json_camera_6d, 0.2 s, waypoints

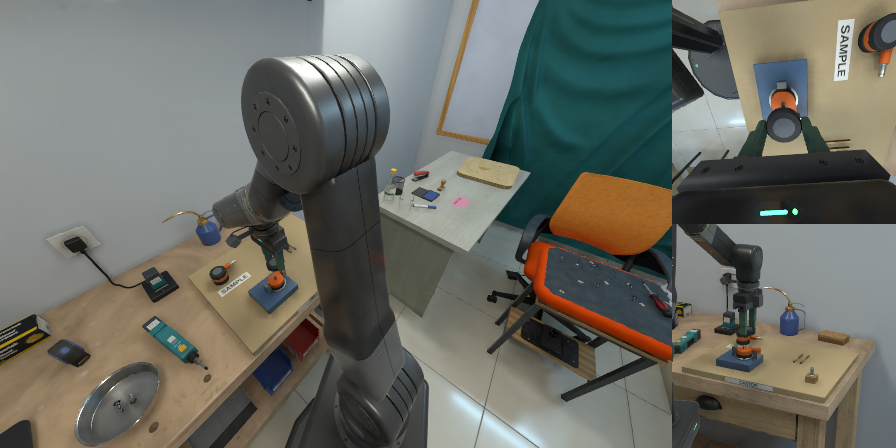R -184 113 672, 0 77 63, -77 -41 50, 49. Base. Camera 658, 0 -77 -63
{"arm": {"position": [-0.184, 0.113, 0.672], "rotation": [-0.642, 0.486, -0.593, -0.766, -0.405, 0.499], "gripper": 0.049}, "base": [0.000, 0.000, 0.000]}

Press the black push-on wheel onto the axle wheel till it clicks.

{"arm": {"position": [-0.191, 0.147, 0.690], "rotation": [-0.641, 0.475, -0.603, -0.767, -0.407, 0.496], "gripper": 0.035}, "base": [0.000, 0.000, 0.000]}
